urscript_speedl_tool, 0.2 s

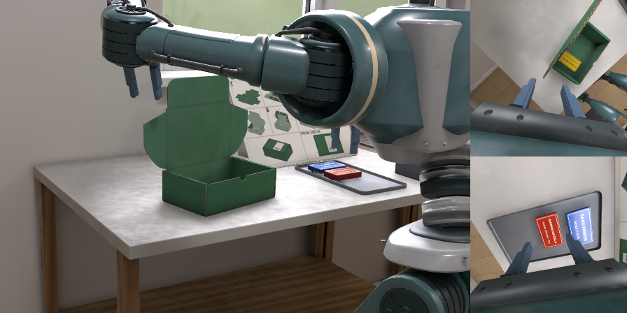R 307 375 1708, 0 100 -1, -51 1 86, 66. L -189 201 1406, 13 95 28, 92 -1 -40, 50. Base. Camera 465, 1 23 97, 100 -3 0

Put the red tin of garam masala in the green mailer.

speedl(in_tool([-0.010, 0.000, 0.016, -0.03, 0.00, -0.08]), a=5) # right
rq_move(102) # right
speedl(in_tool([0.000, 0.000, 0.000, 0.00, 0.00, 0.00]), a=5) # left
rq_move(140) # left
set_base([0.000, 0.000, 0.00])
